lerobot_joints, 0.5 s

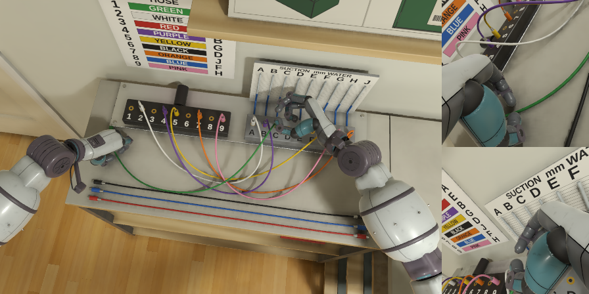R joints 107 44 -71 83 111 -27 39, 938 -78 144, -1 92 -39, 100 1 0, 3, tips 24 42 133, 27 76 135, 9 54 93. L joints 104 68 -71 98 85 -50 -13, 799 377 5, 8 4 -100, -78 63 -4, 4, tips 24 -41 134, 27 -76 136, 8 -54 92. Torso joints 291. Base. Camera 478 -9 1094, 34 6 -94, 16 -99 -1
{"right_j1.pos": 106.8, "right_j2.pos": 44.3, "right_j3.pos": -71.2, "right_j4.pos": 82.8, "right_j5.pos": 110.9, "right_j6.pos": -26.5, "right_j7.pos": 38.8, "right_grip.pos": 2, "right_thumb_x.pos": 24.1, "right_thumb_y.pos": 41.7, "right_thumb_z.pos": 133.4, "right_index_x.pos": 26.5, "right_index_y.pos": 75.5, "right_index_z.pos": 135.1, "right_middle_x.pos": 8.5, "right_middle_y.pos": 54.2, "right_middle_z.pos": 92.8, "left_j1.pos": 103.8, "left_j2.pos": 67.5, "left_j3.pos": -71.0, "left_j4.pos": 97.9, "left_j5.pos": 85.1, "left_j6.pos": -50.4, "left_j7.pos": -12.7, "left_grip.pos": 3, "left_thumb_x.pos": 24.2, "left_thumb_y.pos": -40.9, "left_thumb_z.pos": 133.5, "left_index_x.pos": 26.6, "left_index_y.pos": -75.9, "left_index_z.pos": 135.6, "left_middle_x.pos": 8.4, "left_middle_y.pos": -53.9, "left_middle_z.pos": 92.3, "t1.pos": 291.4, "forward.pos": 0.0, "left.pos": 0.0, "turn_left.pos": 0.0}

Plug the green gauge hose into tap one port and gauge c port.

{"right_j1.pos": 106.8, "right_j2.pos": 44.3, "right_j3.pos": -71.2, "right_j4.pos": 82.8, "right_j5.pos": 110.9, "right_j6.pos": -26.5, "right_j7.pos": 38.9, "right_grip.pos": 2, "right_thumb_x.pos": 24.3, "right_thumb_y.pos": 40.9, "right_thumb_z.pos": 132.9, "right_index_x.pos": 26.4, "right_index_y.pos": 76.2, "right_index_z.pos": 135.1, "right_middle_x.pos": 8.5, "right_middle_y.pos": 54.3, "right_middle_z.pos": 92.7, "left_j1.pos": 104.4, "left_j2.pos": 67.5, "left_j3.pos": -70.5, "left_j4.pos": 97.8, "left_j5.pos": 85.6, "left_j6.pos": -51.4, "left_j7.pos": -13.4, "left_grip.pos": 3, "left_thumb_x.pos": 24.3, "left_thumb_y.pos": -40.9, "left_thumb_z.pos": 133.2, "left_index_x.pos": 26.7, "left_index_y.pos": -75.1, "left_index_z.pos": 135.5, "left_middle_x.pos": 8.3, "left_middle_y.pos": -54.2, "left_middle_z.pos": 92.6, "t1.pos": 291.4, "forward.pos": 0.0, "left.pos": 0.0, "turn_left.pos": 0.0}
